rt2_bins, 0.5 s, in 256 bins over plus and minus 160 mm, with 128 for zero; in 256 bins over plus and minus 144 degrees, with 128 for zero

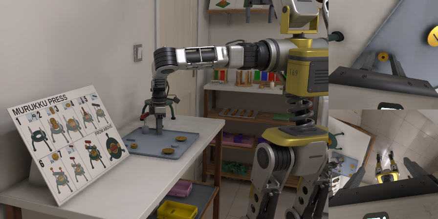R 401 -44 504, 0 0 -100, 0 -100 0, 110. L 333 475 22, 0 0 -100, -99 15 0, 42. Base. Camera -1138 888 486, 93 -28 -23, -29 -96 0

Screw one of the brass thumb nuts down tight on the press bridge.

0 128 128 128 128 128 128 0 128 128 127 128 128 128 250 128 128 128
